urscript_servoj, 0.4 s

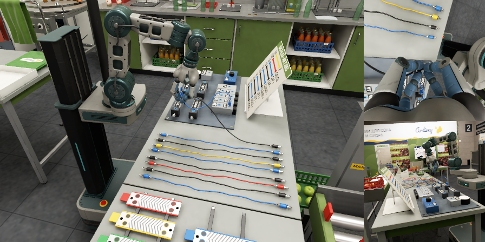R joints 57 -65 1 111 -2 83 -131, 401 -102 1016, -25 -3 -97, -75 64 17, 7, tips 0 -16 156, 10 0 153, 0 10 153, -21 0 157. Torso joints 566. Base. Camera 572 -1043 1584, -14 80 -59, 99 17 -1
servoj([0.9997, -1.1324, 0.0123, 1.9288, -0.0423, 1.4511, -2.2805])
rq_move(244)
set_thumb([0.000, -0.016, 0.156])
set_index([0.010, 0.000, 0.153])
set_middle([0.000, 0.010, 0.153])
set_ring([-0.021, 0.000, 0.157])
set_torso([0.566])
set_base([0.000, 0.000, 0.0000])

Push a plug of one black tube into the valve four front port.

servoj([0.9451, -1.3132, -0.2059, 2.0486, 0.0755, 1.0418, -2.2545])
rq_move(255)
set_thumb([0.000, -0.005, 0.150])
set_index([-0.001, 0.000, 0.147])
set_middle([0.000, -0.001, 0.147])
set_ring([0.000, 0.000, 0.147])
set_base([0.000, 0.000, 0.0001])
